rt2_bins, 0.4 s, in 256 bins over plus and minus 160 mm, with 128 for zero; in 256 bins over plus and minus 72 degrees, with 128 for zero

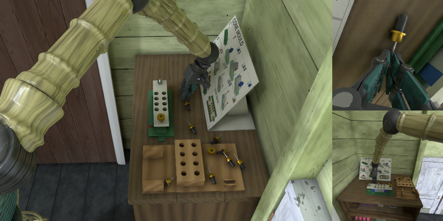R 817 -401 849, -13 33 -94, -58 74 34, 6. Base. Camera -162 -662 1852, 63 22 -74, 33 -94 0

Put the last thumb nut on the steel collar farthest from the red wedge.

0 128 127 131 128 128 128 209 128 128 128
